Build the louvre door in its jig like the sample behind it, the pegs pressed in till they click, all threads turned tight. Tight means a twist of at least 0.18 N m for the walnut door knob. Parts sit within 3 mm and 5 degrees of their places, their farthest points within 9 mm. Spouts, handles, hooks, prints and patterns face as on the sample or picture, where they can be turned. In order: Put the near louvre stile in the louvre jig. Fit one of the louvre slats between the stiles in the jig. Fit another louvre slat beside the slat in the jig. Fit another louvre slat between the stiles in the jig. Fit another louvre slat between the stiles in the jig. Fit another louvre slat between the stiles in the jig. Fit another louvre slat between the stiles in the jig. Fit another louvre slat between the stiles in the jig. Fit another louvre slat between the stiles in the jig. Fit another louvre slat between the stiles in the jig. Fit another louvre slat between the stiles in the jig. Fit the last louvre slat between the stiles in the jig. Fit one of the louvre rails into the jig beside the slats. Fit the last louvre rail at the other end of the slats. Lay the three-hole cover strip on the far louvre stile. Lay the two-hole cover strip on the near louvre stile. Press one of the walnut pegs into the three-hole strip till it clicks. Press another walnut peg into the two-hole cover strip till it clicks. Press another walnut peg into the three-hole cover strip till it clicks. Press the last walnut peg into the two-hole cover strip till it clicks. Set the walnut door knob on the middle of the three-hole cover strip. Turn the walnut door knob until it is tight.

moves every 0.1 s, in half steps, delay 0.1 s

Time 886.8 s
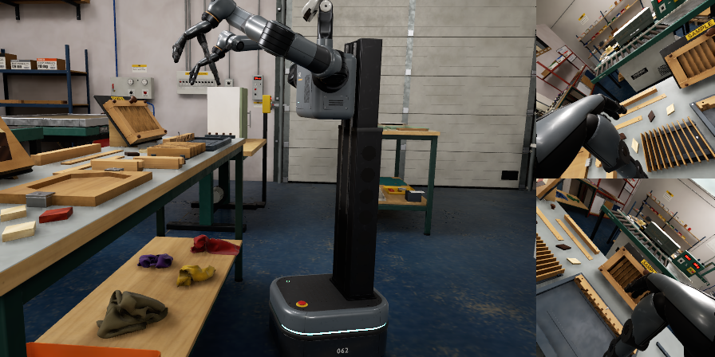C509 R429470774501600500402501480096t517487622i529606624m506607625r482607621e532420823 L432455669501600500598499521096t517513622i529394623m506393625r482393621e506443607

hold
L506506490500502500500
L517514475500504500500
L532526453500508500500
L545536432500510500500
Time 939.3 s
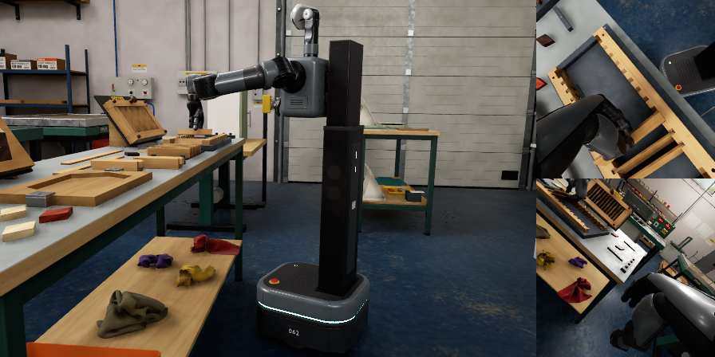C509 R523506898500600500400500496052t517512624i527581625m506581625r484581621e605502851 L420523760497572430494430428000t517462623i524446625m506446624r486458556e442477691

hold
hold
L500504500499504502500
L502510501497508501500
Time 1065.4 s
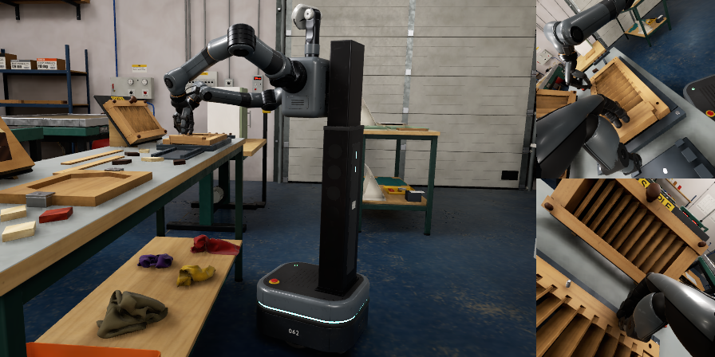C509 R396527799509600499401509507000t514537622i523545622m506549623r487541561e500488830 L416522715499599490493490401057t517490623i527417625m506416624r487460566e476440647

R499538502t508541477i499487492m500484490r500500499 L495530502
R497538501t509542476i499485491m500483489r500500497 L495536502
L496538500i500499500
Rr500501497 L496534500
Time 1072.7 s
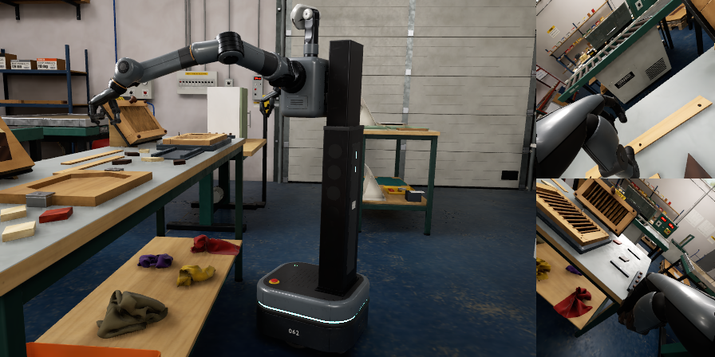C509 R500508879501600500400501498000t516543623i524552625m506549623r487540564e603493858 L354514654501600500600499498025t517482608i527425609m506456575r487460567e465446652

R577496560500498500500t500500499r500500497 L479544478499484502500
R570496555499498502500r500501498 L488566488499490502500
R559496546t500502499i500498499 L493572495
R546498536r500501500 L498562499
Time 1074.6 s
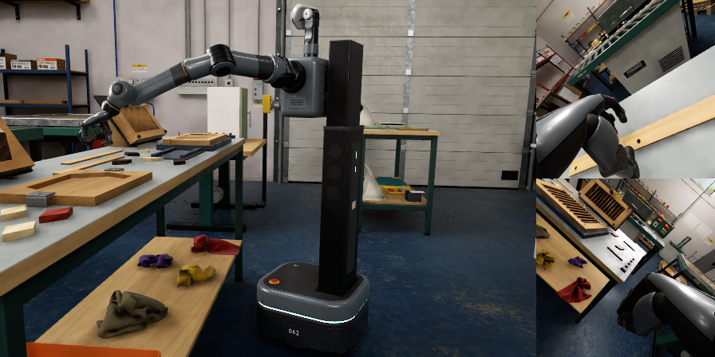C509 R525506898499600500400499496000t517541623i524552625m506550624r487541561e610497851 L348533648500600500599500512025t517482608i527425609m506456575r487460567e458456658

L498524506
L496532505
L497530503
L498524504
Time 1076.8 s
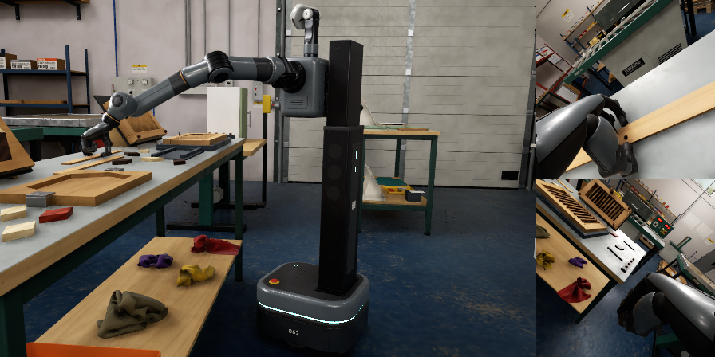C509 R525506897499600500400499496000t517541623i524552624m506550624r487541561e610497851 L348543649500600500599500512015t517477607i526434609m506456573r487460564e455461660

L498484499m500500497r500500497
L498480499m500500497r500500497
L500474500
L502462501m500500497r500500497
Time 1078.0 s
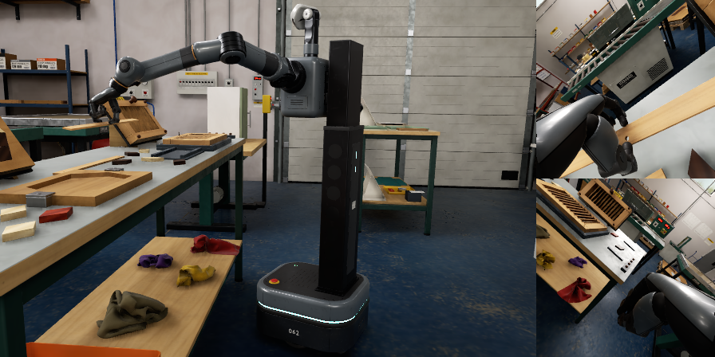C509 R525506897499600500400499496000t517541623i524552624m506550624r487541561e610497851 L358511652500600499600500493015t517476608i526434609m506456564r487459557e470444649

L569436522501540498500r500499499
L569436522501538498500
L569436522501538498500
L567436521501540498500e547490485
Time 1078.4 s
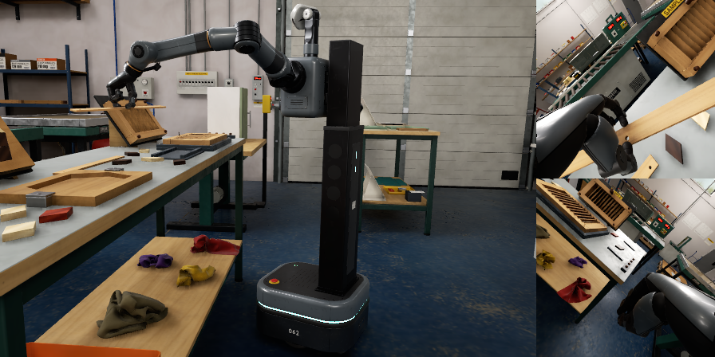C509 R525506897499600500400499496000t517541623i524552624m506550624r487541561e610497851 L373498657499600499593501465015t517476608i526434609m506455563r486458556e483437644

L567436521501540498500e545498486
L567436521503540499500
L570436520501540498500
L569436522501540498500
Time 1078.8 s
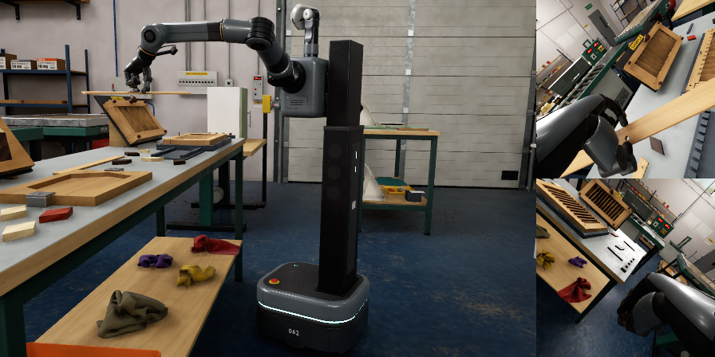C509 R525506897499600500400499496000t517541623i524552624m506550624r487541561e610497851 L387484661499600500579501439015t517476608i526434609m506455563r486458556e494435641

L567438521501538498500
L563440520501536498500
Ri500498500 L558444517501534498500
L548454515501530498500
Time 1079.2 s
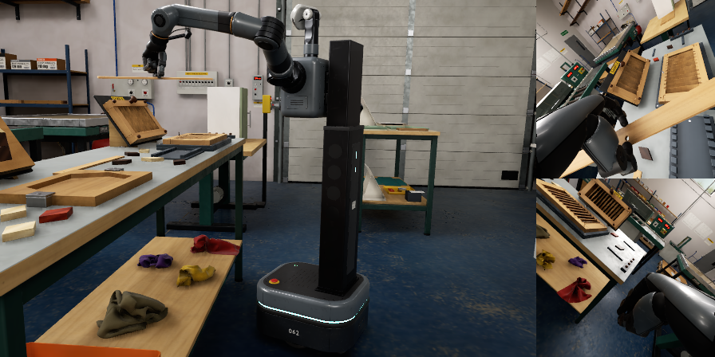C509 R525506897499600500400499496000t517541623i524552624m506550624r487541561e610497851 L402470666499600500559501420015t517476608i526434609m506455563r486458556e501435640

L538464513501524498500
Rt500503499i500498499 L525476508501516498500
L516484504501510498500
hold
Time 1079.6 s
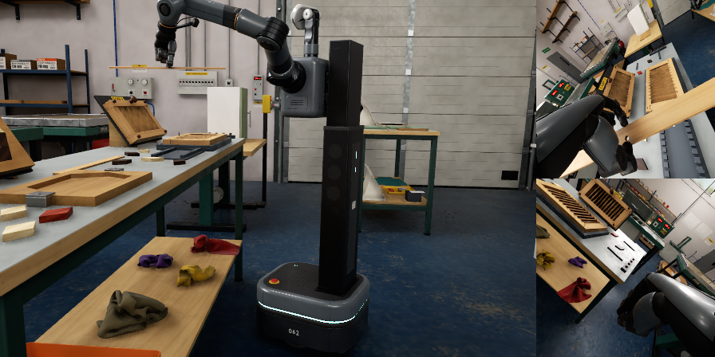C509 R525506897499600500400499496000t517541623i524552625m506550624r487541561e610497851 L410462668499600500544501410015t517476608i526433609m506455563r486458556e504435639

hold
Rm500499499
hold
B497500497
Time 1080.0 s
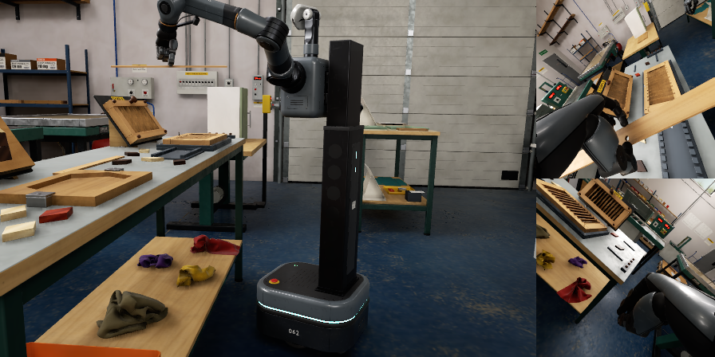C509 R525506897499600500400499496000t516541623i524552625m506550624r487541561e610497851 L411461669499600500542501409015t517476608i526434609m506455563r486458556e503435639

B487500486
B472501468
R510498498 L509496499 B458502451
R514496497 L513492499 B449503441
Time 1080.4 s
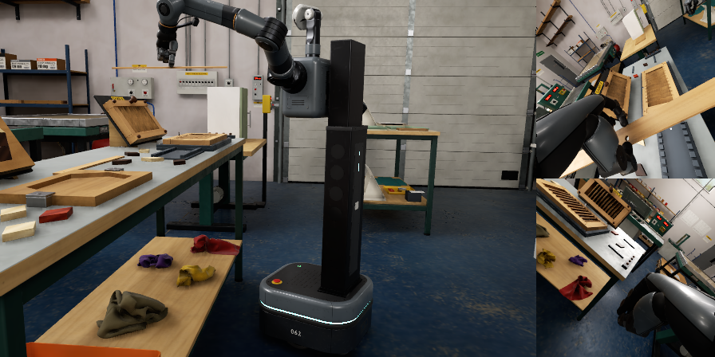C509 R535506896500600500400500500000t516541623i524552625m506550624r487541561e620497846 L411462673500600500539500408015t517476608i526434609m506455563r486458556e504435639

L510494498 B448503442
R501498498t501503500i500497499 B452502448
B462501460
B477501476
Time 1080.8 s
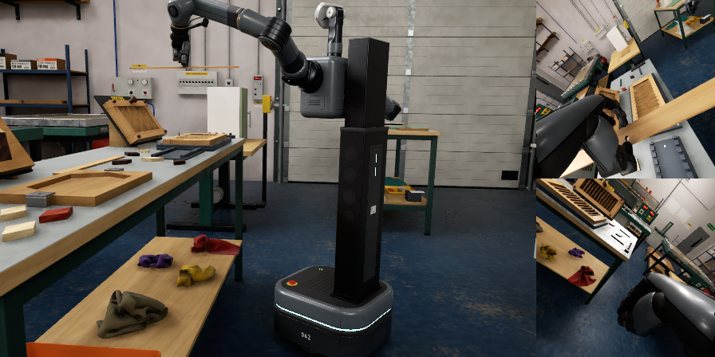C509 R583506885499600500402499518000t517541623i524552625m506550624r487541561e655497821 L422461687499600500522501402015t517476608i526434609m506455563r486458556e504435638

R492502503 B494500489
R491504507 L494502504 B510500488
B524500473
R496504505t500503499i500498499 L492502508 B535499452
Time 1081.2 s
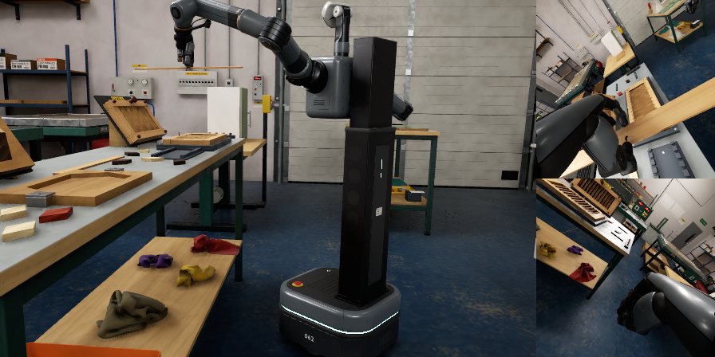C509 R594505881499600501403499523000t517541623i524552625m506550624r487541561e663497814 L423461691499600501517501401015t517476608i526434609m506455563r486458556e503435639

R500504504 L495502511 B543497437
B549497429
Rm500499500 L501498509 B551496431
B550497435
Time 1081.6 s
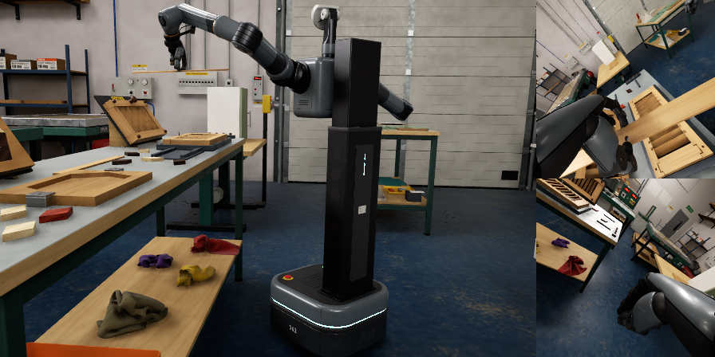C509 R607506891500600500408499539000t517541623i524552625m506550624r487541561e664497813 L407461733500600501500501400015t517476608i526434609m506455563r486458556e478435667

R503498499 B545497441
L502498494 B536498453
R503498497 B525499467
R502498494 L505496489 B513499486
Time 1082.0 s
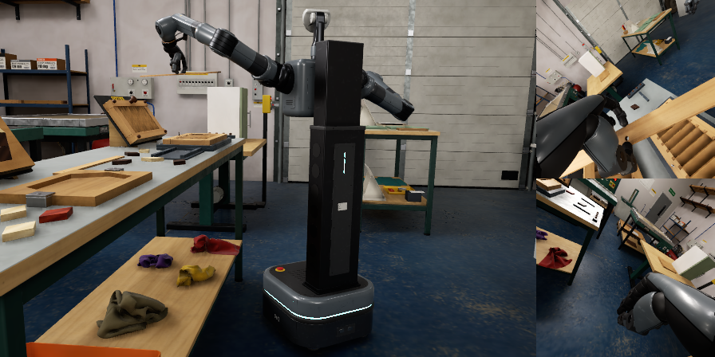C509 R623506899500600500416500555000t517541623i524552625m506550624r487541561e665497811 L397462780500600500482500402015t517476608i526433609m506455563r486458556e455435701

R498496495
L501498487
hold
hold
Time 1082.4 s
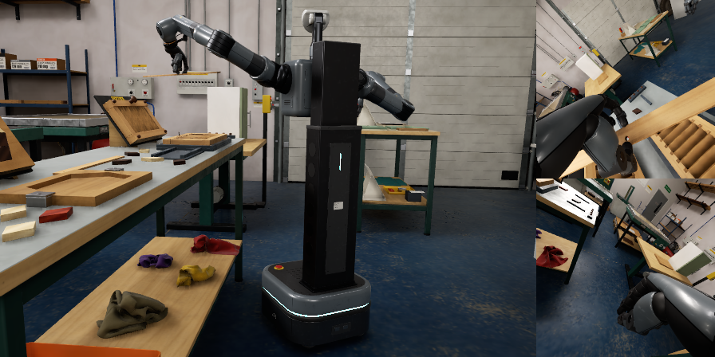C509 R625506900499600500418499557000t517541623i524552625m506550624r487541561e665497812 L397461785500600500480500402015t517476608i526434609m506455563r486458556e453435706

hold
hold
hold
hold
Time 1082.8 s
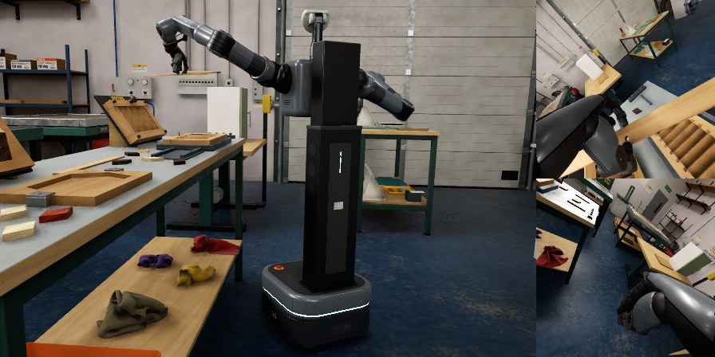C509 R625506901499600500418499557000t517541623i524552625m506550624r487541561e665497812 L397461786500600500480500402015t517476608i526433609m506455563r486458556e453435706

hold
L501510498500506500500
L502522496500514500500
L501534492500522500500
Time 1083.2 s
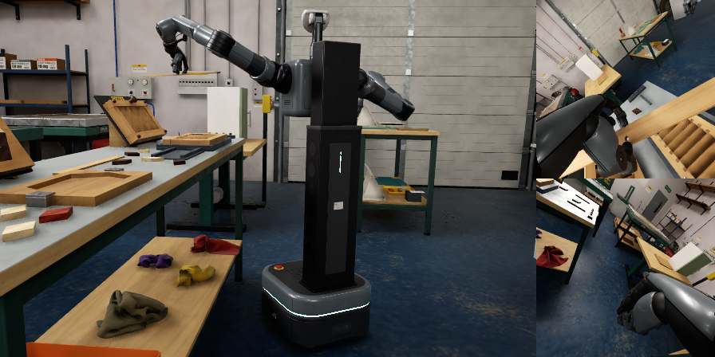C509 R625506900499600500418499557000t517541623i524552625m506550624r487541561e665497812 L397462785500600501478501402015t517476608i526434609m506455563r486458556e453435706

Ri500497499 L500544489500530500500
L500550489500534500500
L502554490500534500500
L503556488500536500500
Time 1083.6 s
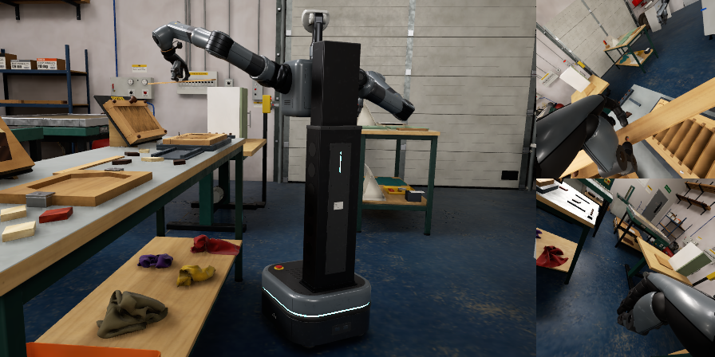C509 R625506900499600500418499557000t517541623i524552625m506550624r487541561e665497812 L397471783500600501458501409015t517476608i526434609m506455563r486458556e451436708

L502554486500536500500
L501554487500536500500
L501554487498536499500
L503554488498536499500
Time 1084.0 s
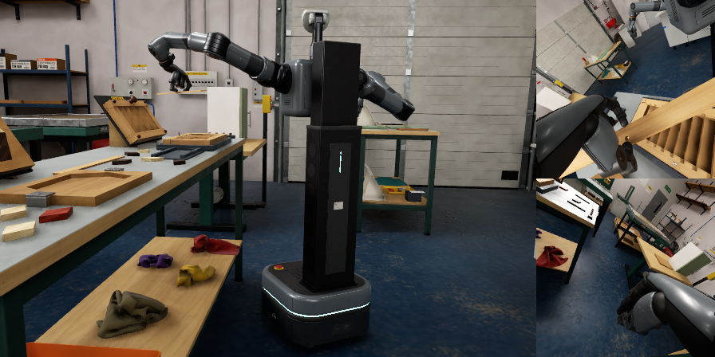C509 R625506900499600500418499557000t517541623i524552625m506550624r487541561e665497812 L397482781500600501438501421015t517476608i526434609m506455563r486458556e448437711

L503554488500534500500
L503554488500534500500
L501554487499536502500
L501554487499536502500
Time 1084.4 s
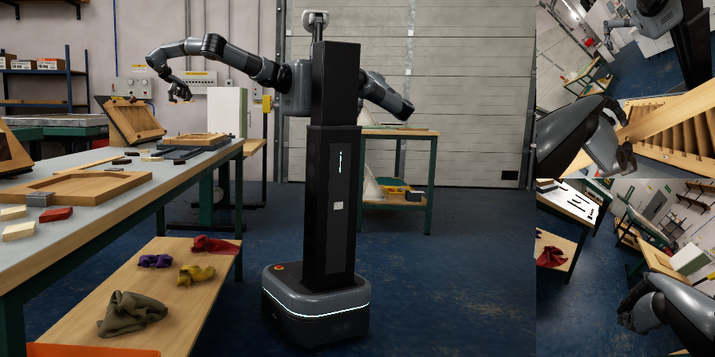C509 R625506900499600500418499557000t517541623i524552625m506550624r487541561e665497812 L398495778501600501418501443015t517476608i526434609m506455563r486458556e444437715

L503554488500534500500
L503554488500534500500
L503552488500534500500
L502550490500532500500
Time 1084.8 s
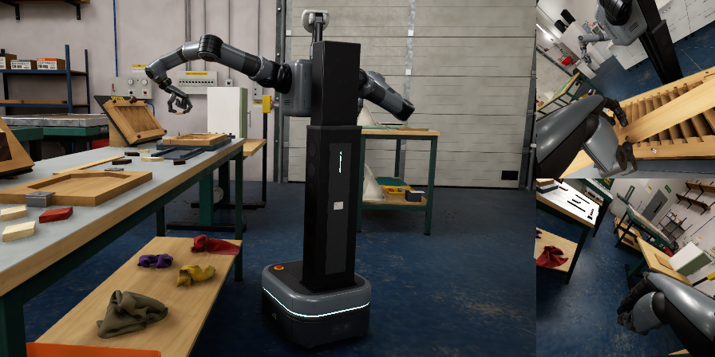C509 R625506900499600500418499557000t517541623i524552625m506550624r487541561e665497812 L398507775501600501406501467015t517476608i526434609m506455563r486458556e441438720

L501550492499528502500
L500552494499518502500
L502552496
L500540500500502500500
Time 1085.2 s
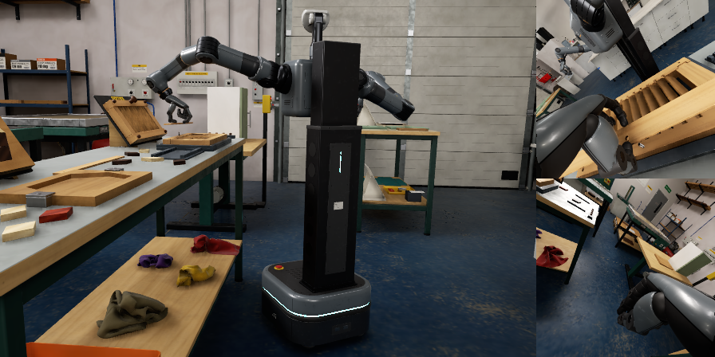C509 R625506900499600500418499557000t517541623i524552625m506550624r487541561e665497812 L399517773501600500401501486015t517476608i526434609m506455563r486458556e438440724

L500526500
L500512500
hold
L500498500
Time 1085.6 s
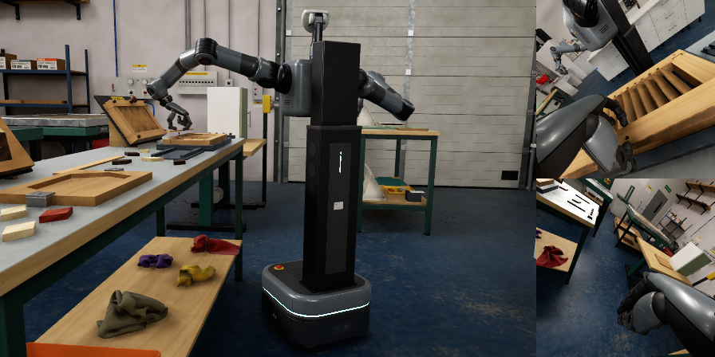C509 R625506900499600500418499557000t517541623i524552625m506550624r487541561e665497812 L399525773501600500401501488015t517476608i526434609m506455563r486458556e436441727

hold
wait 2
L500500500501500503500
L502502501502500505500
L503502499503502508500
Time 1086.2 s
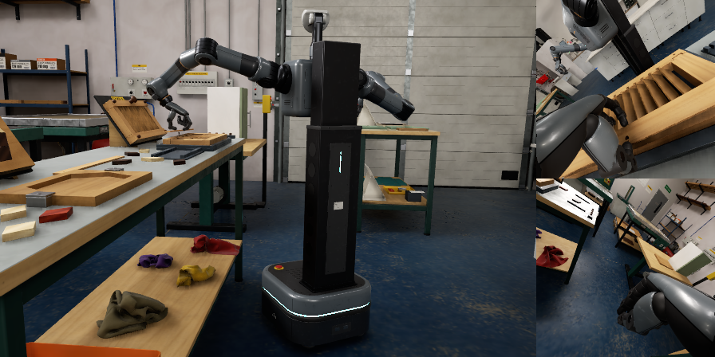C509 R625506900499600500418499557000t517541623i524552625m506550624r487541561e665497812 L399525773500600500401500488015t517476608i526434609m506455563r486458556e437441726

L503500499503502508500
L502500501503500508500
L502502501504500506500
L501506498502500505500
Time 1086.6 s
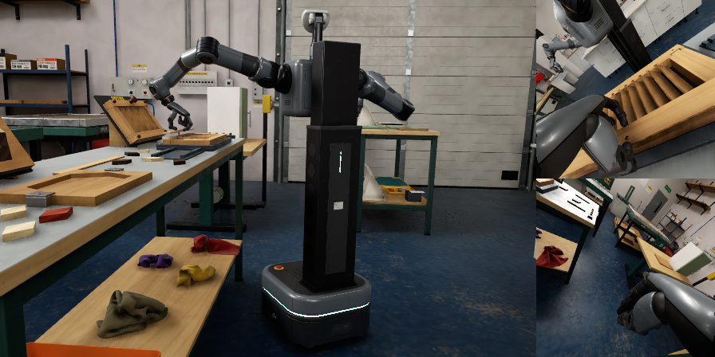C509 R625506900499600500418499557000t517541623i524552625m506550624r487541561e665497812 L399526773495600503401495488015t517476608i526434609m506455563r486458556e438440724

L501508498501502503500
L500510500
L500510500502500501500
L500506500
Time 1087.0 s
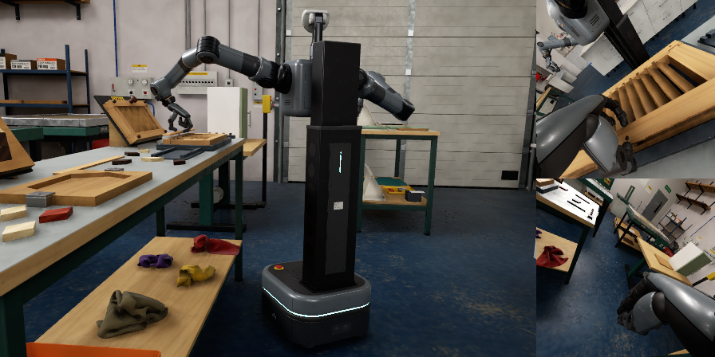C509 R625506900499600500418499557000t517541623i524552625m506550624r487541561e665497812 L399527773492600504401493489015t517476608i526434609m506455563r486458556e439440723

hold
hold
L500508500
L501516498
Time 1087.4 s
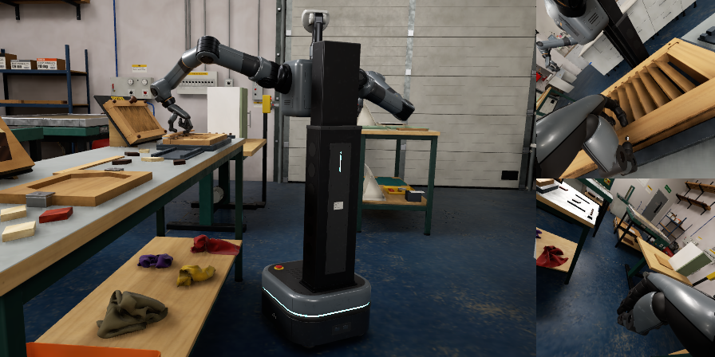C509 R625506900499600500418499557000t517541623i524552625m506550624r487541561e665497812 L399528773492600505401493489015t517476608i526434609m506455563r486458556e439440723

Rt500502499 L501516498
L500512500
hold
hold
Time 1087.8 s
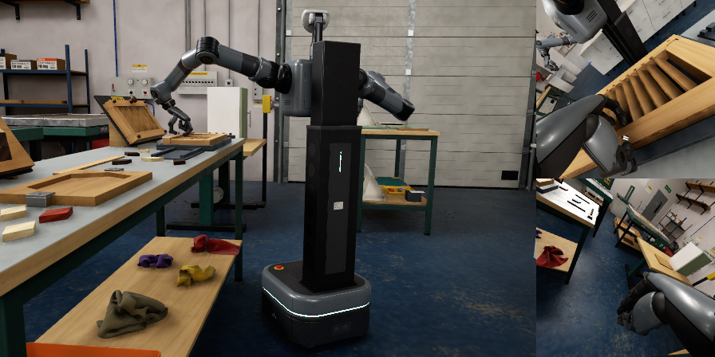C509 R625506900499600500418499557000t516541623i524552625m506550624r487541561e665497812 L399531773492600505401492489015t517475608i526433609m506455563r486458556e438440724

L501506498
hold
Lt501498499i500504498
Lt500499500i500502500
Lt500501500i500499500
Rt501503499 Lt500502500
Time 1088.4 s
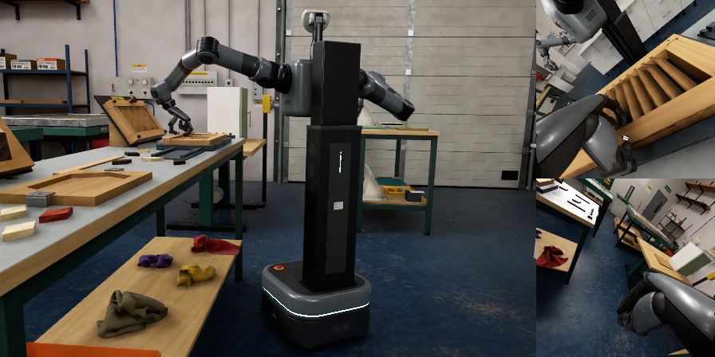C509 R625506900499600500418499557000t516541623i524552625m506550624r487541561e665497812 L399531773492600505401492489015t517475607i526433609m506455563r486458556e438440724

Lt500503500i500498500
Lt500503500i500497500
L500502500t501506501i501493500m500500502r500501502
Lt501507500m500500506r500501505
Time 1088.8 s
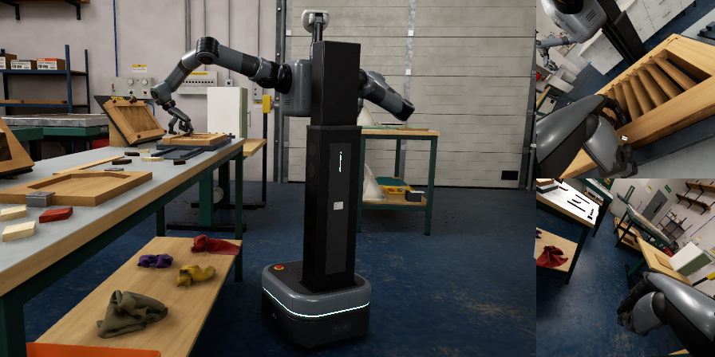C509 R625506900499600500418499557000t517541623i524552625m506550624r487541561e665497812 L399532773492600505401492489019t517478607i526431610m506455563r486458556e438440724

Rt500503499 L500500500t500504500m500501508r500503506
Lt500501500m500501508r500502506
L500498500t500499500r500501506
L500482500m500500504
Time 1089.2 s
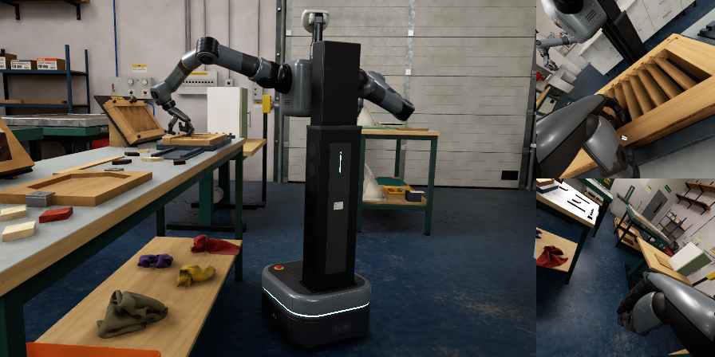C509 R625506900499600500418499557000t517541623i524552625m506550624r487541561e665497812 L399532773492600505401493489026t517483608i527425610m506456572r487460563e438440724

L500464500
L500448500498498499500
L502442501498496499500
L500452506500488500500
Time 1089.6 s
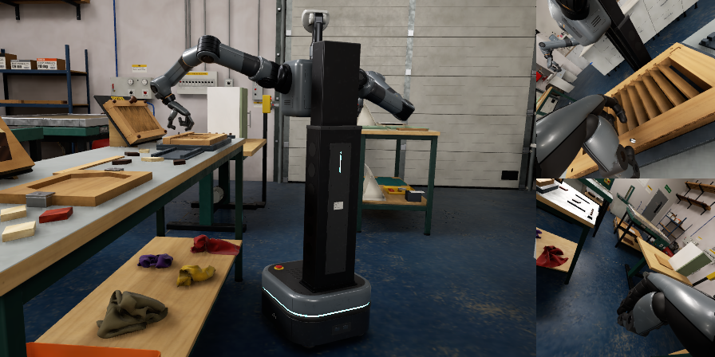C509 R625506900499600500418499557000t517541623i524552625m506550624r487541561e665497812 L399523773492600504401493488026t517483607i527425610m506456574r487460566e439439722

L498470510501478498500
L497486514501470498500
L496494516501466498500
L498496516501464498500
